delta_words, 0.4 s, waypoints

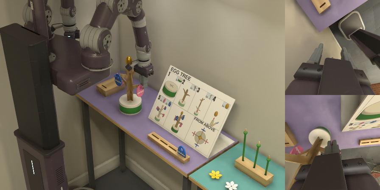R 2 1178 1916, 0 100 0, 70 0 -71, 5. L -365 1039 2026, 0 100 1, -2 1 -100, 61. Base. Camera 2130, 0 54 84, 100 0 0

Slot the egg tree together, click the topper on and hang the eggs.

R left 1 down 2 away 2 tipaway 0 close 5 B500500500
